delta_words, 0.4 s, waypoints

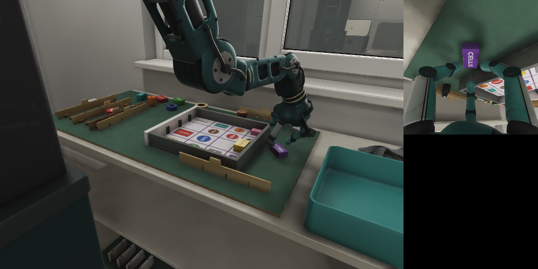R 242 348 704, -11 92 37, -96 -19 21, 46, tips 0 -31 153, 27 15 152, -27 16 152. Base. Camera 407, 0 43 90, 100 -1 0

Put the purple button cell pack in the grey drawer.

R down 25 tipaway 0 open 2t500499500i501500500m499500500 B500500500
